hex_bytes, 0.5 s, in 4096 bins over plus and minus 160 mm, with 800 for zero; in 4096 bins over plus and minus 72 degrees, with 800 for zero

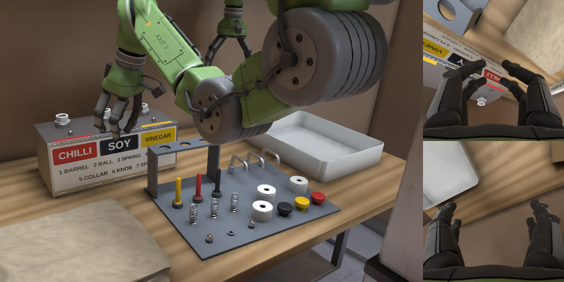R 74 244 1232, 0 100 0, -98 0 -22, 126, tips 18 -74 147, 18 74 147, -18 74 147, -18 -74 147. L -194 309 777, -24 97 9, -35 0 -94, 27, tips 19 21 147, 18 -21 147, -18 -21 146, -18 21 146. Base. Camera 501, 3 39 92, 100 -6 0

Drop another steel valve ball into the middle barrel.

8057FE7FF800800800000800800800800800800800800800800800800D8F97D892799806660CA1800800800800800800800800800800800800800800800
